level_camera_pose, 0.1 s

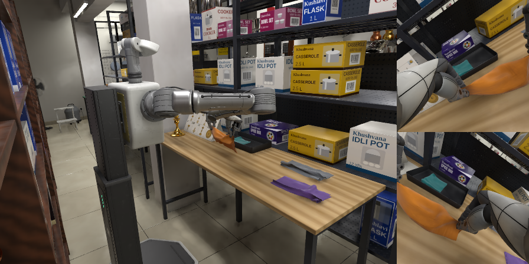R 173 435 1403, -6 99 9, 84 0 54, 0, tips 17 41 135, 19 56 136, 7 49 67, -11 46 60. L 66 434 1572, 5 99 -8, -84 0 -54, 0, tips 17 -42 135, 18 -57 136, 7 -48 68, -11 -47 60. Base. Camera 597, -2 28 96, 100 6 0
R543609601494599509584500554000t500500500i500500500m500500500r500500500 L517609643505599492416500446000t500500500i500500500m500500500r500500500 B500500500

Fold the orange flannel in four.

R547609603494599509584500554000t502523491i503478491 L521608646505599492416500446001t503478491i504521491
